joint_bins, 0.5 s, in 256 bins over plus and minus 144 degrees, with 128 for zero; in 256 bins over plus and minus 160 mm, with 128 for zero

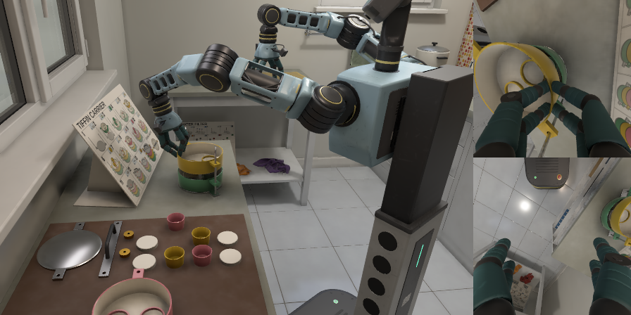R joints 118 1 -96 64 118 -98 -26, 473 48 302, 0 0 -100, 0 100 0, 112, tips 19 -66 131, 19 66 131, -19 66 131, -19 -66 131. L joints -60 140 23 61 -33 82 35, 504 396 112, -26 -20 -94, 71 62 -33, 0, tips 19 5 130, 19 -7 131, -19 -7 131, -19 5 129. Torso joints 706. Base. Camera -470 960 636, 69 -58 -44, -63 -77 2

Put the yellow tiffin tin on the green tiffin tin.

128 128 128 128 128 128 128 255 128 128 128 128 128 128 128 128 128 128 128 128 127 128 128 128 128 127 128 0 128 130 128 128 125 133 128 125 133 128 130 130 128 128 128 128
